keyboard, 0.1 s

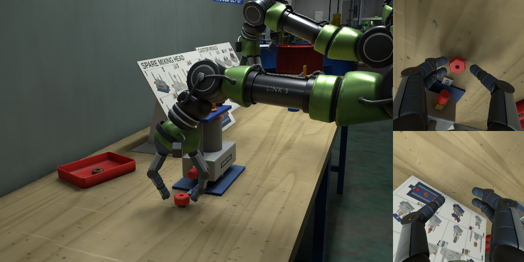R 161 191 1250, 0 100 0, 30 0 -95, 51, tips 0 -35 146, 12 33 147, -12 33 147. L -42 333 749, 1 100 0, -100 1 5, 43, tips 0 31 145, 12 -29 146, -12 -29 147. Base. Camera 365, -1 26 96, 100 3 0

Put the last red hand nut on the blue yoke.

L> f1 x8 thumb 0 -1 0 index 0 1 0 middle 0 1 0
